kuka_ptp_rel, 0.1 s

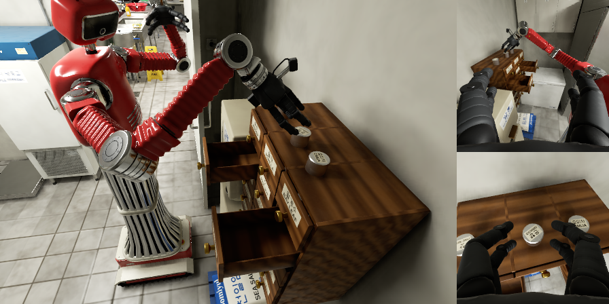R joints 92 61 -56 88 -119 85 -58, 638 -480 1542, 74 -16 -65, -22 -98 0, 62, tips 18 -39 147, 18 39 147, -18 39 147, -18 -39 147. L joints 70 31 -6 134 -78 78 -71, 299 64 1653, 19 -97 -18, -98 -18 -4, 126, tips 18 74 147, 18 -74 147, -18 -74 147, -18 74 147. Torso joints 709. Camera 365 -950 1848, 14 75 -64, 99 -16 3

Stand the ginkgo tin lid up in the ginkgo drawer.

R: PTP_REL {A1 -0.70, A2 -0.17, A3 -0.22, A4 -0.49, A5 -0.34, A6 -0.98, A7 -0.06}
R: GRIP(62.1)
L: PTP_REL {A1 -0.03, A2 -0.01, A3 -0.03, A4 -0.05, A5 -0.02, A6 0.00, A7 -0.06}
